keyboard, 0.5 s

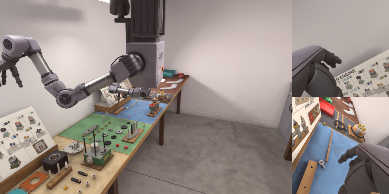R -238 653 1687, 0 100 1, 64 0 77, 58, tips 15 -3 125, 25 97 126, 5 43 74, -11 40 66, -27 37 59. L -669 248 849, 0 100 0, 97 0 -24, 96, tips 15 12 123, 26 -105 124, 5 -106 125, -16 -106 122, -40 -102 103. Base. Camera 1618, 0 35 94, 100 0 0

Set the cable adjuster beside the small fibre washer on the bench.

R> a74 f66 s34 i1 q1 j3 x28 thumb 0 16 1 index -2 -17 0
